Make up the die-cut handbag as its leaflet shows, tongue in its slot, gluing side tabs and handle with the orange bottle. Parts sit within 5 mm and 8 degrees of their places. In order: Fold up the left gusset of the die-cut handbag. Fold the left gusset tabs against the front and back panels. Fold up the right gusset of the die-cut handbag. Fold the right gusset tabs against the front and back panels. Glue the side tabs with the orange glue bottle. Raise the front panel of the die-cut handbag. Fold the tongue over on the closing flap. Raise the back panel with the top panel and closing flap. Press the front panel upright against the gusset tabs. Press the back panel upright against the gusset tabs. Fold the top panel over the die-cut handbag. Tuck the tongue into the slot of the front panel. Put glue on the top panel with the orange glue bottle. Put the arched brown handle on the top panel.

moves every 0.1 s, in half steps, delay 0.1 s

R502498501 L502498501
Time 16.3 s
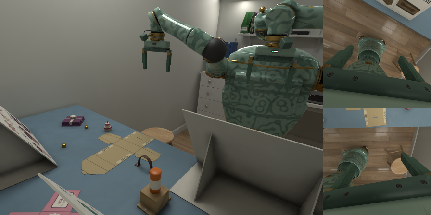C520 R495534473500600500411500545110e550509434 L591536410500600500410500543110e662486392

R502494501 L502494501
R502480504e502484507 L502480504e506470515
R502464504499500502500e505468512 L502464504e507450524
R503448505e507454516 L502448507499500502500e508442525
R502442504e509450518 L503442505e505448522
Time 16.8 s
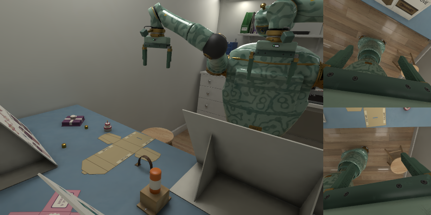C520 R496528474499600500411499545110e551502436 L591529410500600500410500543110e663478396

R500446500e507450516 L500444500e505452519
R500452500e506454515 L498452499e501458514
R500456500e505458512 L500456500e500460513
R500458500e505460512 L502458501e501458514
R501460498e504462511 L500460500e501458514
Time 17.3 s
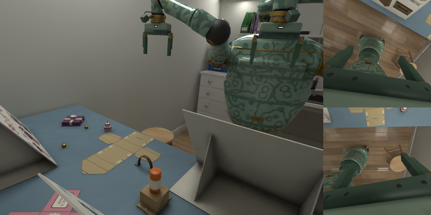C520 R495515474499600500411499545110e552490440 L591516410500600500410500543110e664466400

R501462498e504466511 L498464499e500462510
R498470499e504472508 L500470497e499466504
R498486499 L501486498501500498500e499480502
R500498500501500498500
L498502499500500500500
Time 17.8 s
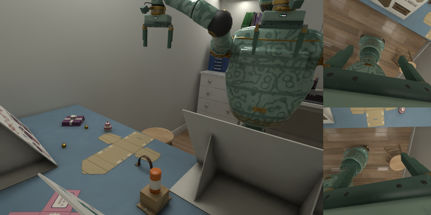C520 R495509473499600500411499545110e553485442 L591510410500600501410500543110e664459402

hold
R502496501 L502496501
hold
R500498503
R499502507502498501500
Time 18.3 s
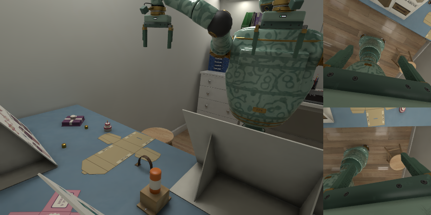C520 R495509473500600501411500545110e553485442 L591510410500600500410500543110e664460402

R497504516507498501500
R494506526513498503500
R492508535517496504500
R490510546522494505500e488524498
R488508555527494504500
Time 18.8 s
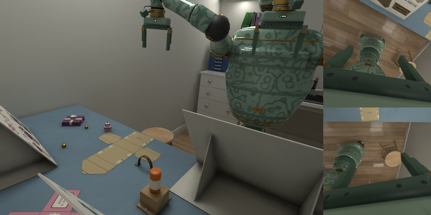C520 R494511479498599510410493542110e551489441 L591510410500600500410500543110e664460402

R486506564533494504500
R483502571539492506500e480548499
R481496577543490507500e482552500
R481486583549488506500e480560502
R480474587556488507500e475568508
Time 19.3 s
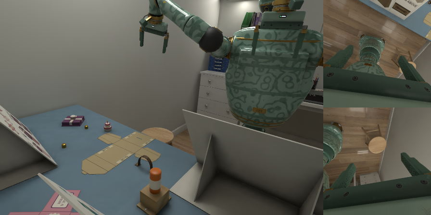C520 R489512496491591541408477530110e547499441 L591510410500600500410500543110e664460402

R479460589562488509500e478576511
R477444585568486509500e480580515
R478426578573484508500e479584519
R479410563580484509500e481590526
R480392543586482511500e483594533
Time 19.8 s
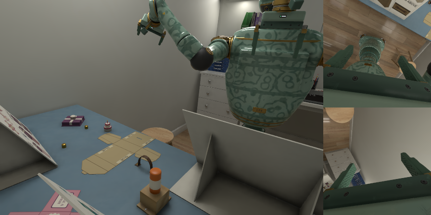C520 R484498517478552582408461500110e541518444 L591510410500600500410500543110e664460402

R482376516592482511500e485596540
R486366486596482512500e486598548
R491362448602480511500e490598556
R498366408608480513500e494598565
R508380370611480516500
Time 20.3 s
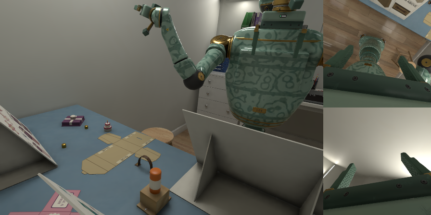C520 R480466514462473588415473455110e537541455 L591510410500600500410500543110e664460402

R517404343613478520500
R520434340609478525500e481582606
R517462353605476529500e467566626
R511486372602472530500e454546648
R508508383602466524500e447524663
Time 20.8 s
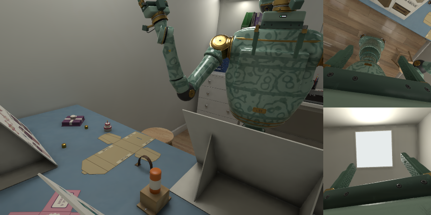C520 R484448473466406511429518432110e531563485 L591510410500600501410500543110e664460402

R516528379603466517500e450500656
R531550365604472512500e457482628
R548572353601480515500e464472592
R563594353598486523500e469470560
R579612363593486535500e474470538
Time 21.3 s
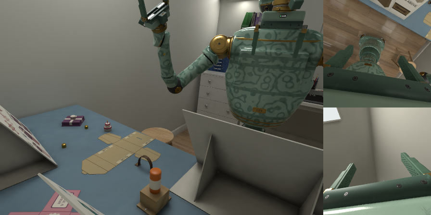C520 R491460442483427434437560450110e522562510 L591510410500600500410500543110e664460402

R589626384590484545500e477470528
R593638411585480551500e478470523
R592648441579474555500e478470523
R586650467575470556500e478470521
R579648492568466559500e479470519
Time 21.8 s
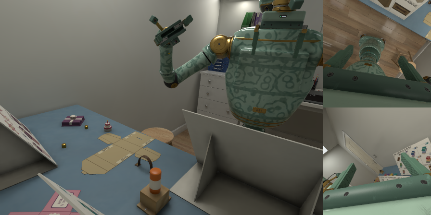C520 R513495418514491401417553483110e517556517 L591510410500600500410500543110e664460402

R570644516564462560500e480470518
R560636534560458557500e482470516
R548622549554456554500e483470514
R536610558549454551500e484470513
R525598564543452548500e486472511
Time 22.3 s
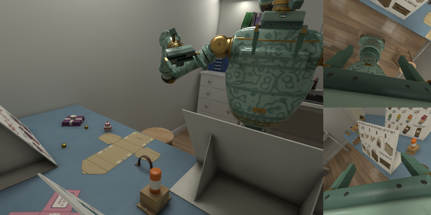C520 R528530424534552422406517470110e513550522 L591510410500600500410500543110e664460402

R514584568539452544500e487474510
R507574570535452539500e487476510
R501560565532456534500e488476508
R496550561529458531500e489478507
R492540558526460529500e491480505
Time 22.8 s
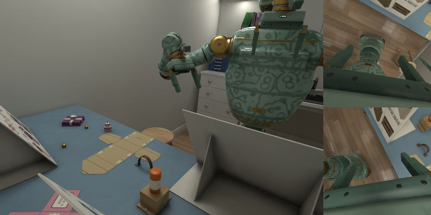C520 R530550441534584457422500437110e511545525 L591510410500600500410500543110e664460402

R489534551521462525500e492482506
R489526542518466520500e493484505
R488520537514472517500e493486505
R490516531513478513500e496490505
R491512524510482510500e497492503
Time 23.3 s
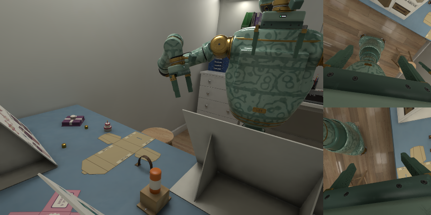C520 R528558453526595481444499417110e509541527 L591510410500600500410500543110e664460402

R493506518506486508500e499494502
R497504510505490504500
R499502504
hold
hold
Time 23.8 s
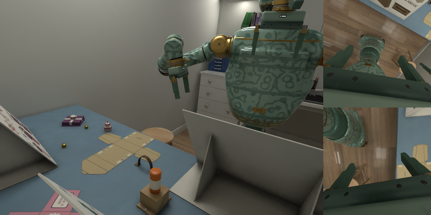C520 R526560456523597488452500412110e509540527 L591510410500600500410500543110e664460402

R502498501
hold
hold
R502498501
hold
R502498501
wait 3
B502497499
B505491498
B509485498
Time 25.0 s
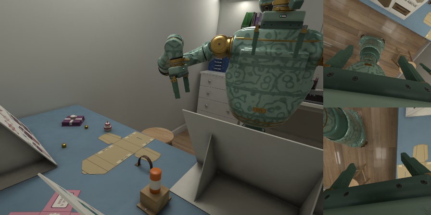C520 R526559456523597488452500412110e508539527 L591510410500600500410500543110e663460402

B513479497
B516474495
B519469494
B522465494
B524461493
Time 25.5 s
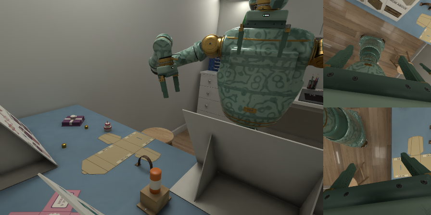C520 R512559456523597487451500413110e495539528 L576510409500600500411500545110e648460400

B526458493
B528455492
B528454492
B529453492
B529452492
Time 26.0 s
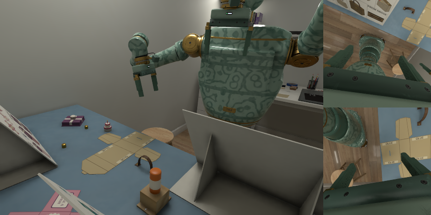C520 R485560457523597487449500414110e470539529 L548510409500600500412500547110e620460398

B528453492
B528455492
B526458492
B524460493
B522465494
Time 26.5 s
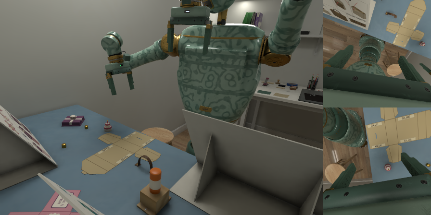C520 R456560460522596486446500416110e444539532 L517510409500600500413500550110e589460396

B519469494
B516474495
B513480497
B509486498
B505491498
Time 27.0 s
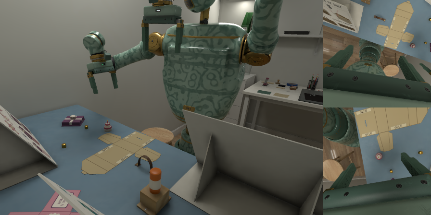C520 R437560461522596486445500417110e425539534 L497510410500600500414500551110e568460395

hold
hold
hold
hold
hold
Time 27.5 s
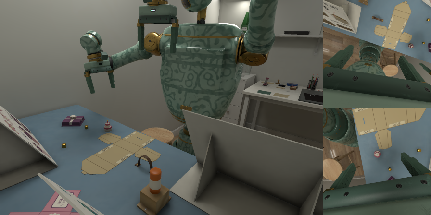C520 R435559462522597486444500417110e424539534 L495510410500600500414500552110e567460395

hold
hold
R512510489e499506494 L503526500500514500491
R522522479498500499500e502512488 L504554498500530500482
R527528473 L505568497500538500500
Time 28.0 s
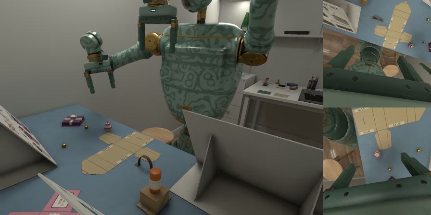C520 R436560461522596486444500417110e424540534 L495512410500600500416500554101e567461394

R526528475497500497500 L507564498500538500490
R526528475 L507564498500536500500
R527528476498500496497 L506564499499536502491
R526526475 L506566499499536502500
R526528475498500499497 L507566498500538500491
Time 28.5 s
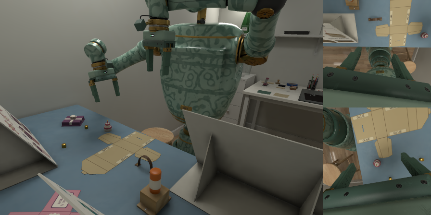C520 R443568454524596484444500417109e426547528 L497530409500600500439500579073e566474386

R526528475498500499500 L505566497500536500500
R526528475497500497500e523538475 L505566497500536500491
R526526475497500497500e526540475 L506566499500536500500
R526526475 L506566499500538500491
R526528475498500499500 L506564499500538500500
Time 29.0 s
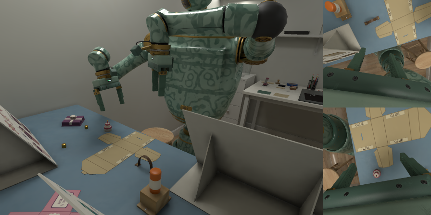C520 R450576447526595483445500417106e432557521 L498549409500600500472500596046e565492380

R526528475497500497497 L505564497499536502491
R526528475 L505564497499536502500
R526528475498500499500 L507566498500536500490
R526528475498500499500 L507566498500536500500e507568495
R526526475497500497500e535532477 L507566498500536500491
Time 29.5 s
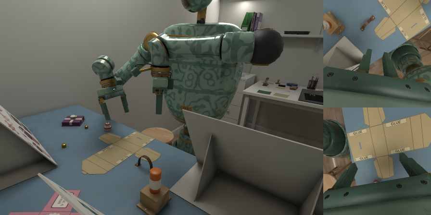C520 R457584440528594482445500417103e439565515 L500567408500600500505500600027e566508378

R526526475e536532478 L506566499499536502500
R526528475498500499497e536530478 L504566498499536502492
R526528475500500497497e536528481 L504566498500536500500
R526528475497500497500 L505566497500536500490
R526528475 L507564498499536502500
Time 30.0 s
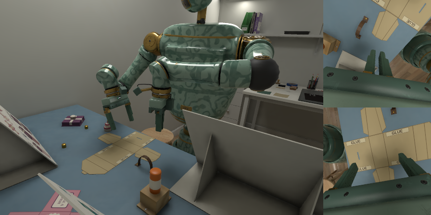C520 R463590434530593481445500416100e446571510 L501582407500600500534499594010e567521378

R523526478498502499500 L507560498499534502500
R516516487 L504538498500522500500
R507504495498500499500 L500514500
hold
L500498503499500502500
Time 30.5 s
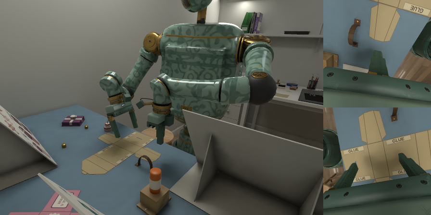C520 R467595429531593479445500417100e453575507 L502594407500600501555499583000e569530380

hold
hold
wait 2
R499500502
L500498500
hold
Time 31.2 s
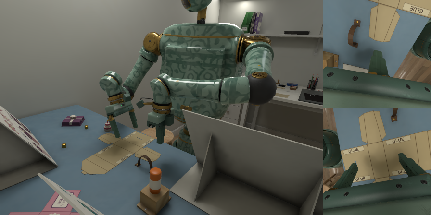C520 R467595429531593479445500417100e453575507 L502594407500600500555500583000e569530380

hold
R500500500
hold
R505516497 L503520500501506498500
R516546493 L507554498501516498500
R522566489e565532499 L511580496501520498500
R518568491e564530501 L511582496501518498500
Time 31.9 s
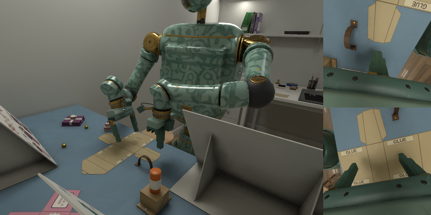C520 R469602428532593479445500416100e457577507 L503601407501600501561499579000e570534381

R511556496e546520504 L508568499
R503538500e527510504 L502546501500504500500
R500520500 L500526500
L500510500
hold
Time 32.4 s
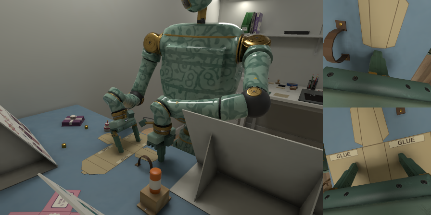C520 R471612427531593479445500416099e467581507 L504614406501600501566498575000e571543385

R502508501
hold
L499506504
L494502508
L488500511
R502510501 L483500514
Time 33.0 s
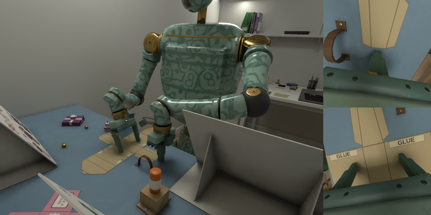C520 R471612427531593479445500416099e467581507 L503614407502600501566498575000e570543385

L487500510
hold
L491500508
hold
hold
L492496506494502511500
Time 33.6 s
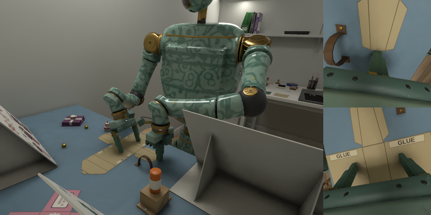C520 R471612427531593479445500416099e467581507 L502614407503600500566498575000e569543386

L493492505485502519500
L493488505480500525500
L495486506479498522500
L495488509487484515500
L495492509496470507500
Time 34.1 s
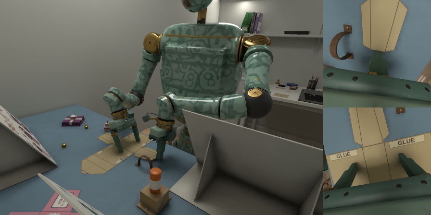C520 R470612427531593479445500416100e467581507 L502611408488598483562521576000e572543384

L496496507500464503500
L496494507504466501500
L496486507509482502500
L491476508516500503500
L487470510521510506500
